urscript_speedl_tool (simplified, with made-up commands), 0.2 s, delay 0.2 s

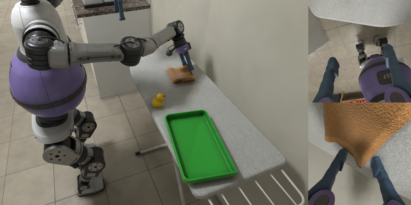R 181 650 991, 36 88 -31, -27 42 87, 56. L -181 431 1157, 0 100 0, 36 0 -93, 100. Camera 1563, 0 68 74, 100 0 0

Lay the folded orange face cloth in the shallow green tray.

right: speedl(in_tool([-0.007, 0.008, -0.039, 0.02, -0.04, 0.02]), a=5)
right: rq_move(113)
left: speedl(in_tool([0.000, 0.000, 0.000, 0.00, 0.00, 0.00]), a=5)
left: rq_move(0)
